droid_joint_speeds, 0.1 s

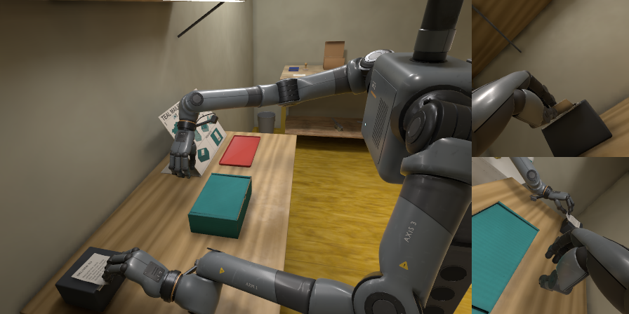R joints 65 28 -49 61 93 -72 -53, 670 -33 1024, 0 0 -100, 6 100 0, 34, tips 17 22 123, 26 72 124, 6 72 124, -15 73 121. L joints 12 38 -25 82 78 27 -39, 710 340 974, 90 0 -44, -44 2 -90, 0, tips 17 -41 122, 24 -53 124, 6 -55 124, -13 -52 121. Torso joints 766. Base. Camera 317 686 1506, 22 -85 -49, -97 -22 -4

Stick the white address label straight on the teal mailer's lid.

[0.03, -0.05, 0.00, -0.12, 0.01, -0.01, -0.06, 0.64, 0.000, 0.000, 0.000, 0.000, 0.000, 0.000, 0.000, 0.000, 0.000, 0.000, 0.000, 0.000, -0.25, -0.12, 0.60, 0.55, 0.59, -0.56, -0.86, 1.00, 0.000, 0.000, 0.000, 0.000, 0.000, 0.000, 0.000, 0.000, 0.000, 0.000, 0.000, 0.000, 0.000, 0.000, 0.000, 0.00]
